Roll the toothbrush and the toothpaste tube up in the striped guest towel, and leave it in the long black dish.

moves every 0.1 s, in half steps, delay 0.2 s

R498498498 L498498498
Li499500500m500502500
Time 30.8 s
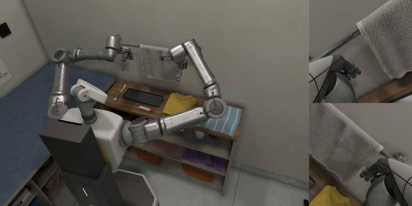C543 R512712533500600500529500596104t509490633i525612635m507613635r489613631e548709451 L430719580500600500471500404104t509510633i525388635m506387635r489387631e335690560

Li497500500m499521498r499511501
Li494500500m498547484r499545493
Li493500500m500557458r500563468
Lm502539455r501551444
Lm502515469r502522452
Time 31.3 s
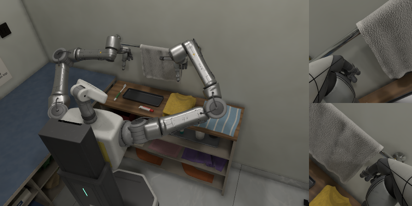C543 R512712533500600500529500596104t509490633i525612635m507613635r489613631e548709451 L430719580499600500471500404093t509510633i521388635m505414631r488407632e335690560

hold
Lm500501493r500500492
Lt500498501i499501500
L494504498500504500500t501494501i500504501
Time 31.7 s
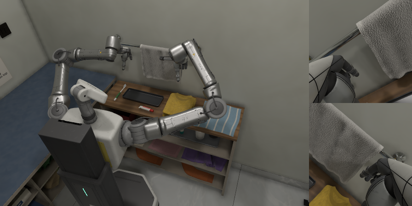C543 R512712533500600500529500596104t509490633i525612635m507613635r489613631e548709451 L430719580499600500471500404073t509510633i517389635m507453584r489457573e335690560

L490512498500510500500t502491500i500506500
L484524499500520498500t502490500i500507499
L478536499500528498500t501494499i500507499
L474546499500534500500i500502499
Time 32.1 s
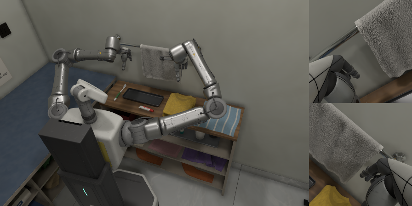C543 R512712533500600500529500596104t509490633i525612635m507613635r489613631e548709451 L429720580499600500468500405064t510504635i516395636m507453581r489457571e334691561

L472550499500536500500t501497500i500503500
L472550499500538500500t500495500i500506500m500500499
L474548499500538498500t501485500i501516500m500500497r500499498
L474550499500538498500t500499500i499500500m500499500r500499500
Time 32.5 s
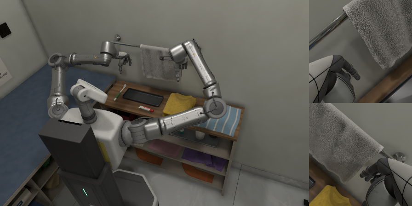C543 R512712533500600500529500596104t509490633i525612635m507613635r489613631e548709451 L425730580499600500446500416054t511497634i516402635m507453581r489457571e323700562

L472550499500538500500i499494500m500500501
L472550499500538500500t499506500
L474548499498538498500i500498500
L472550499498536498500e460530487
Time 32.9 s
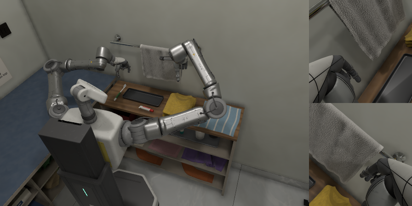C543 R512712533500600500529500596104t509490633i525612635m507613635r489613631e548709451 L419741580500600501424500435047t512492634i516406635m507453580r489456571e312709561

L472550499500536500500
L472550499500538500500
L474548499500538500500
L474550499500538500500
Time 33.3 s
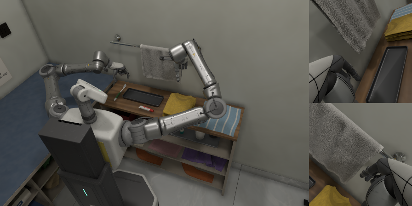C543 R512712533500600500529500596104t509490633i525612635m507613635r489613631e548709451 L414752580500600501409500458050t511494634i516404635m507453580r489456571e303716558

L474550499500538500500
L474548501500538500500
L472546505500538500500
L472544511500536500500
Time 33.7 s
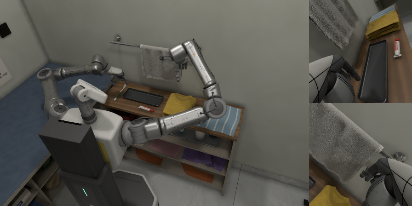C543 R512712533500600500529500596104t509490633i525612635m507613635r489613631e548709451 L408763580500600500401500486050t511494634i516404635m507453580r489456571e298722556

L473542519500536500500
L473538531500538500500
L473530543500536500500
L477522543500530500500
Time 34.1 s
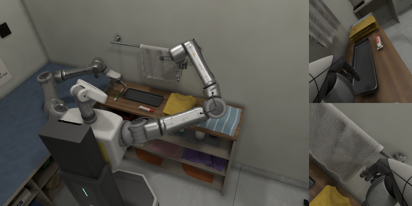C543 R512712533500600500529500596104t509490633i525612635m507613635r489613631e548709451 L403773582500600500401500514050t511494634i516404635m507453580r489456571e297728556

R498498498 L481514535500522502500
L489506520500514502500
hold
L498498500502500500500
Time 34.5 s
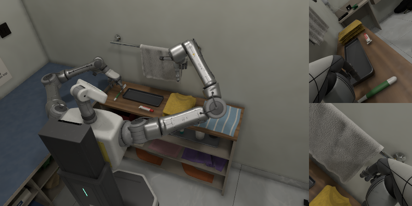C543 R512712533500600500529500596104t509490633i525612635m507613635r489613631e548709451 L398779591501600499407501536050t511494634i516404635m507453580r489456571e301732558

hold
Lt500501500
L504506496t500498499i500503498
L510516492t501494495i500507494
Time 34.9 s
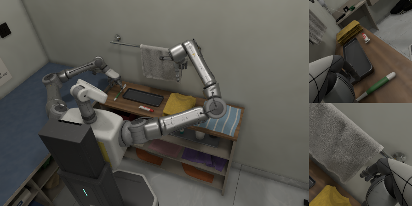C543 R512712533500600500529500596104t509490633i525612635m507613635r489613631e548709451 L398779592500600500407501538050t511494634i516404635m507453580r489456571e302732558

L512524488t502491492i500509491
L512526488t502490490i500509490e506508502
L508520492t502491493i501509494e508502504
L502508494502500502500t502490496i501509498e508504504
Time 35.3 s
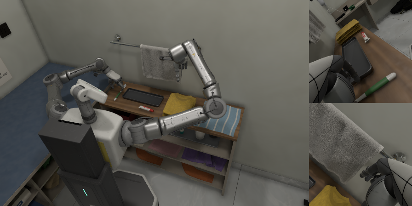C543 R512712533500600500529500596104t509490633i525612635m507613635r489613631e548709451 L399782591500600500407500538039t513488629i516412629m507453580r489456571e303734558

L500500496i501505500
Lt501495500i501505500
Lt500497500i500504500
Lt501496500i500503500
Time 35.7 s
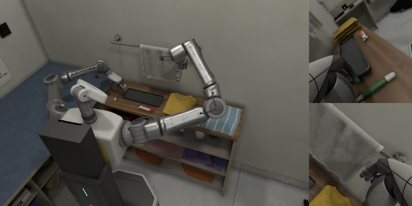C543 R512712533500600500529500596104t509490633i525612635m507613635r489613631e548709451 L401785590499600501407499538022t515476622i517423624m507453580r489456571e303735558

Lt500500499i501505499m500500499
Lt500493498i502511496m500500497r500500497
Lt500499500i500501500m500499500r500501500
Li499496502m500500501
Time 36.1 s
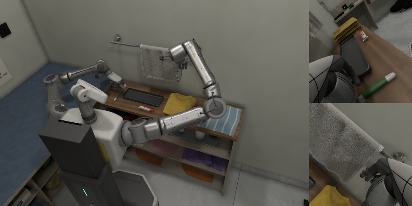C543 R512712533500600500529500596104t509490633i525612635m507613635r489613631e548709451 L401785590499600501407499538015t516473622i518429623m507453580r489456571e303735558

Li499494502m500500502
hold
hold
hold
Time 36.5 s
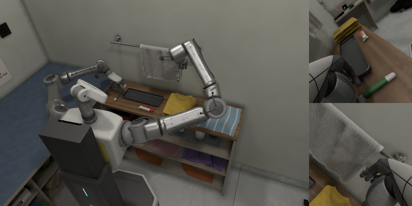C543 R512712533500600500529500596104t509490633i525612635m507613635r489613631e548709451 L401785590499600501407499538014t516471622i518428624m507453580r489457571e303735558

hold
hold
L498496498
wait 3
L498502498
L498506498
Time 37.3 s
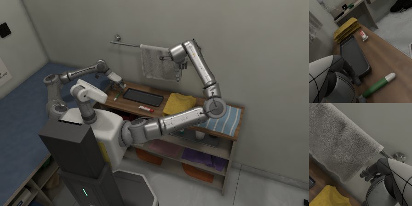C543 R512712533500600500529500596104t509490633i525612635m507613635r489613631e548709451 L401785590499600501407499538015t516471622i518427624m507453580r489457571e303734558

L498510498
L498510498
L498510500500500498500
L498510500
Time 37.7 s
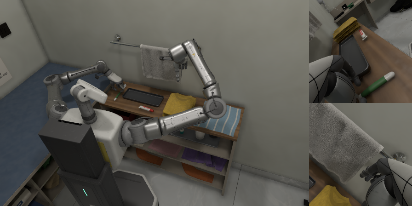C543 R512712533500600500529500596104t509490633i525612635m507613635r489613631e548709451 L400787590499600501407499538015t516471622i518427624m507453580r489457571e303735558

L500510498
L500510498500500500500
L498510498
L498510498
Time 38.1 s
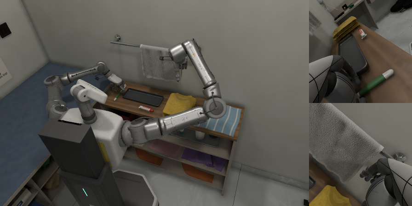C543 R512712533500600500529500596104t509490633i525612635m507613635r489613631e548709451 L401789590500600500407500538015t516471622i518427624m507453580r489457571e303737558

L498510498
L500510498
L500510498
L498512498498500500500
